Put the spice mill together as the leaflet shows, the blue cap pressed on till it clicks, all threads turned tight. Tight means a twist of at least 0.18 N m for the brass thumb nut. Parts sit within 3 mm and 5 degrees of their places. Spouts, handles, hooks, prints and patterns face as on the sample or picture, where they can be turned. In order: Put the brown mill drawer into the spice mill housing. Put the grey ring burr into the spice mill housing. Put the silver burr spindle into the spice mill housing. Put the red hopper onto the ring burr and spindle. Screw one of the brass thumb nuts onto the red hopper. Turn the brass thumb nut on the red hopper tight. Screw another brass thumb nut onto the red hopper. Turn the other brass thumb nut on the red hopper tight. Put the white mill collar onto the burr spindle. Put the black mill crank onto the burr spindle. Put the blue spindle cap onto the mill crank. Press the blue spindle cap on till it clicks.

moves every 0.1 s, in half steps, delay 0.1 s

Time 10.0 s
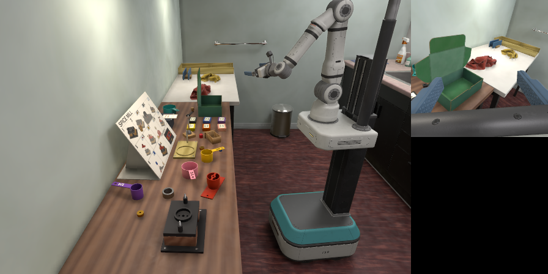C526 R573584645449514585581475553110e666508604

hold
B502500502
B506500508
B511500517
B516500529
R498500498 B522501540
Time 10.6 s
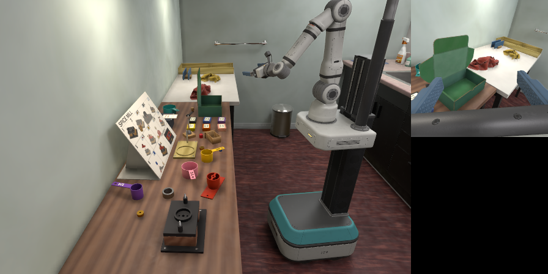C526 R569584643447514584580475554110e664508604

B528501551
B533502560
B537502570
R500500500 B541503580
R499500498 B545504588
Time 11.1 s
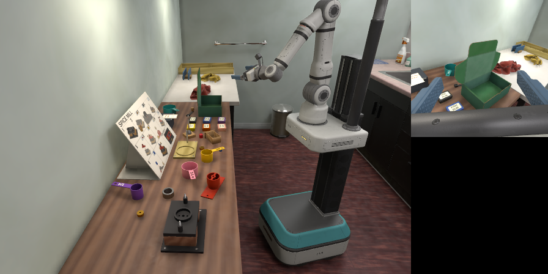C526 R548584623436514575571475565110e649508599

B548505593
R500500500 B551506600
R501500498 B553508602
B554508601
B552508602
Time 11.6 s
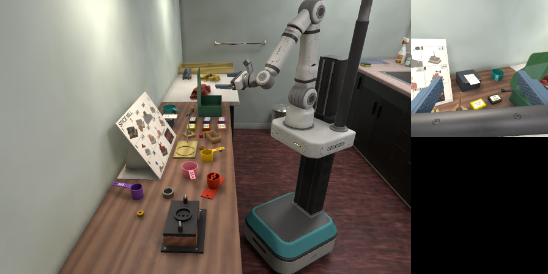C526 R521584579418514556551474582110e625508584

B556513599
B555513590
B549507578
B548511571
R502500499 B548515558
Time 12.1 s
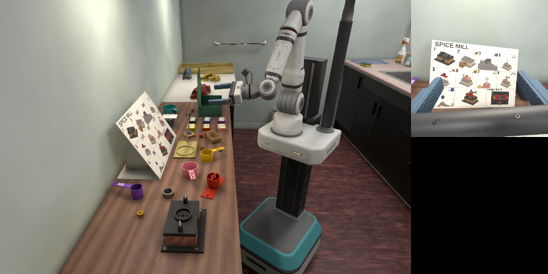C526 R508583525404514524521476595110e605508562

B544512558
B542513558
B540516548
B534515545
B528514539
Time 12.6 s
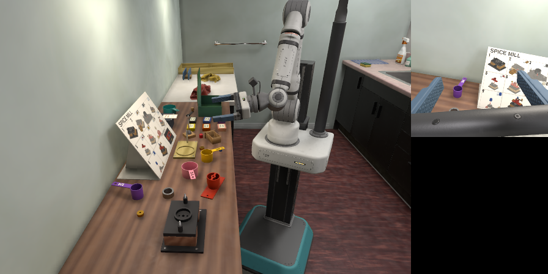C526 R509584479401514502499474597110e594508540

B524517526
R503502492 B517517520
B511517513
R494498511 B505518502
R500500500
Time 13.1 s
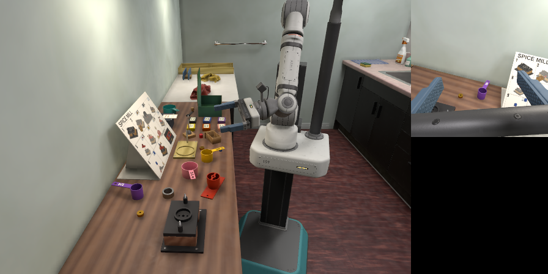C526 R511584461401514491488475596110e589508527

hold
hold
hold
hold
hold
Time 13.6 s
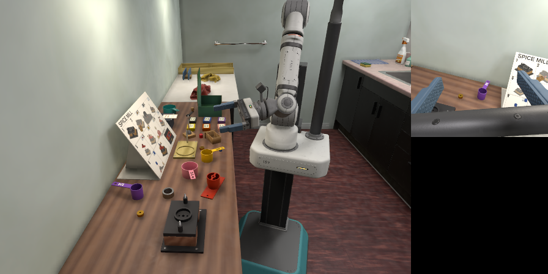C526 R511584461401514492488475596110e589508527

hold
hold
R492480512 B500500500
R478464528499502498500
R460472558498508490500
R448492593498516484500
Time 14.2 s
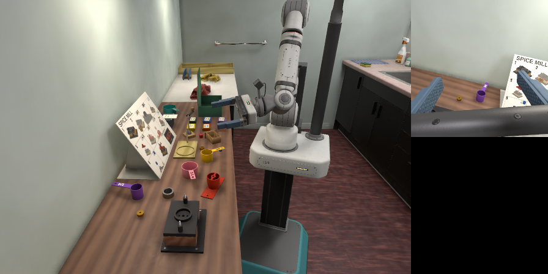C526 R508580463401514492489475596110e590508531

R445512609498520477500
R448530610496522474466
R458540613494526472500
R465544616493528471500
R470550617490532468500
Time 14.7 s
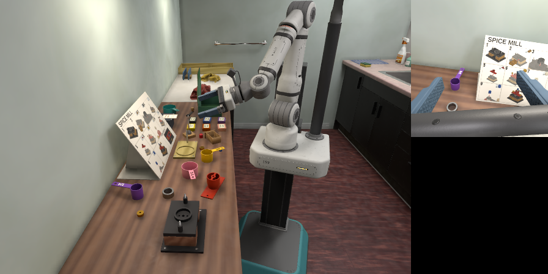C526 R494584492407535509502479598104e600509542

R474554617489534466500
R482556614486536465500
R488558614483536466500
R494560614481538467500
R499560614481540467500
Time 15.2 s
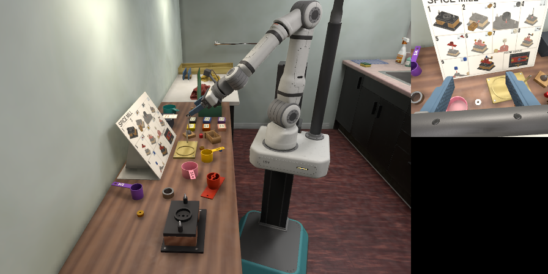C526 R488598524428564528527487596076e602508536

R504562612479540467500
R509562612475540469500
R514560610474538471500
R519562606475538473500
R523562605473538474500
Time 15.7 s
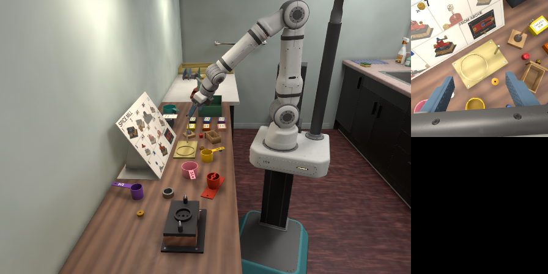C526 R489615555462587532556495582076e587508532

R527562603474538476500
R531562602475536480500
R535564598474534482500
R539564596475530484500
R540564594477526485500
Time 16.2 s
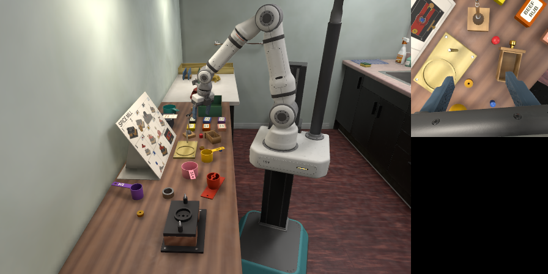C526 R497631583489598516580500560076e566511543

R543566589480524488500
R543566580484520491500
R535558557492512495500
R522546534
R510524515
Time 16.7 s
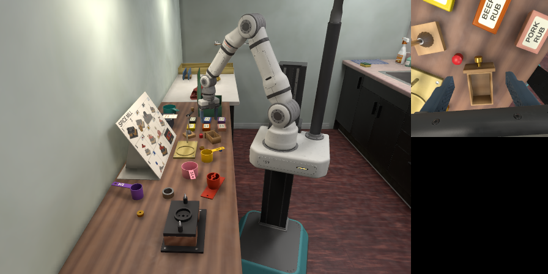C526 R508649605499600500590501543076e554520564

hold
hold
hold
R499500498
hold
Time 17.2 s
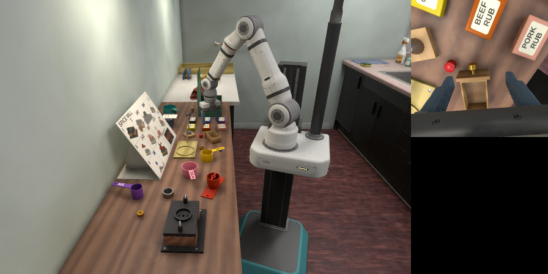C526 R509652607500600500590500543076e553521566

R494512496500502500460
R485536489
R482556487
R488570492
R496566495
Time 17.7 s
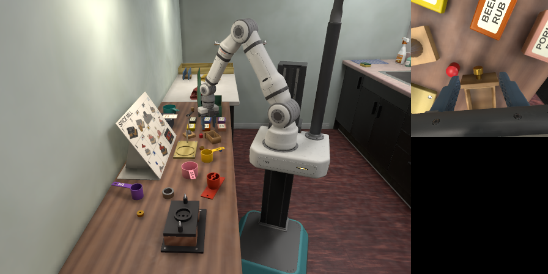C526 R506661605500600500591500542053e548525569

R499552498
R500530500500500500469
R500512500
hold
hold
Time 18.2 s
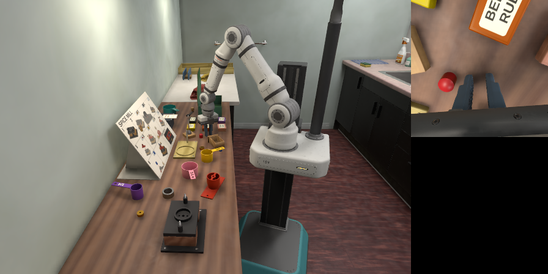C526 R506671605500600500591500542013e541531574

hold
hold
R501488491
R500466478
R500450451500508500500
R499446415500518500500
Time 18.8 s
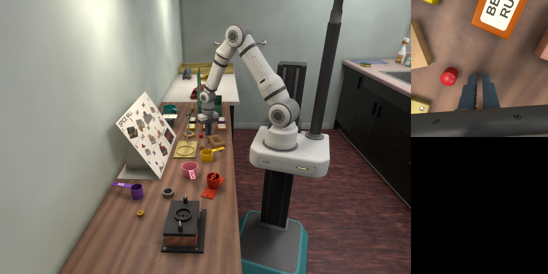C526 R506668603500600500591500542008e543529571

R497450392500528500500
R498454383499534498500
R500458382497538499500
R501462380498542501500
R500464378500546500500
